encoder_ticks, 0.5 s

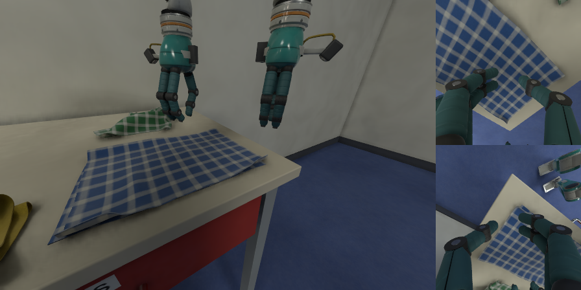R joints 118 58 -92 102 -77 75 90, 494 -112 895, -1 3 -100, -92 38 2, 32, tips 0 -25 145, 12 24 146, -12 24 146. L joints 118 47 -90 86 -78 81 40, 541 84 895, -1 3 -100, 92 -39 -2, 32, tips 0 25 145, 12 -24 147, -12 -24 146. Torso joints 414. Base. Head 0 26. Camera 192 0 976, 90 0 -44, 0 -100 0
3396,2704,996,3210,1169,2901,3067,32,0,-25,145,12,24,146,-12,24,146,3387,2586,1019,3032,1161,2965,2500,32,0,25,145,12,-24,147,-12,-24,146,414,0,0,2048,2048,2342

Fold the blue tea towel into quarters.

3383,2685,987,3206,1175,2873,3283,32,0,-25,145,12,24,146,-12,24,146,3374,2429,1024,2782,1146,3002,2201,32,0,26,146,12,-24,147,-12,-24,147,414,0,0,2048,2048,2342
